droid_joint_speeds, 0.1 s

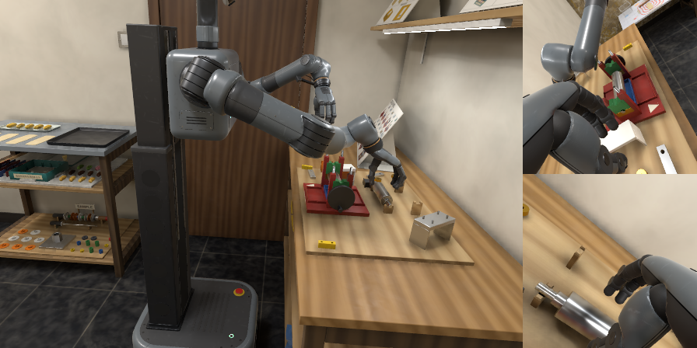R joints 65 23 -77 80 32 -68 80, 649 54 834, 0 1 -100, 100 1 0, 58, tips 17 9 124, 27 84 125, 6 84 125, -16 84 121. L joints 4 64 11 128 100 -87 -34, 435 270 987, 0 0 -100, -27 96 0, 30, tips 17 -23 123, 26 -70 125, 6 -70 125, -15 -70 121. Torso joints 625. Base. Camera 272 -1068 1283, -4 93 -37, 100 6 4

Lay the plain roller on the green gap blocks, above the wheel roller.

[-0.09, -0.14, -0.08, -0.24, -0.12, 0.16, 0.03, 0.49, 0.000, 0.000, 0.000, -0.001, -0.009, 0.000, 0.000, 0.000, 0.000, 0.000, 0.000, 0.000, -0.01, 0.00, 0.01, 0.01, 0.00, 0.00, 0.00, 0.68, 0.000, 0.000, 0.000, 0.000, 0.000, 0.000, 0.000, 0.000, 0.000, 0.000, 0.000, 0.000, 0.000, 0.000, 0.000, 0.00]
